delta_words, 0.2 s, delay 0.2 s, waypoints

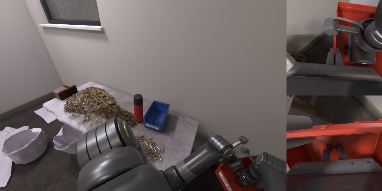R 482 665 209, 1 100 5, 99 -1 14, 22. L 441 583 270, 65 76 6, 12 -2 -99, 3. Camera 761, 0 57 82, 100 0 0

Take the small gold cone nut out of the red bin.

R right 0 tipaway 0 close 22 L left 1 up 2 near 1 tipright 1 close 3
